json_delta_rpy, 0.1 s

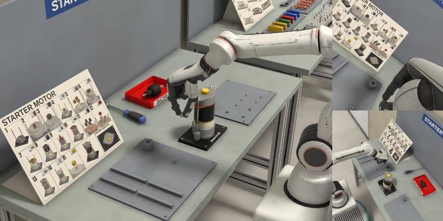R 506 75 193, 1 1 -100, 100 0 1, 0, tips 21 54 176, 23 80 178, 9 64 89, -14 59 80, -31 59 72. Base. Camera -232 1410 1109, 44 -74 -51, -86 -52 0

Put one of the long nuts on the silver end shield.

{"arm": {"position": {"x": -0.2, "y": -14.2, "z": 15.8}}}
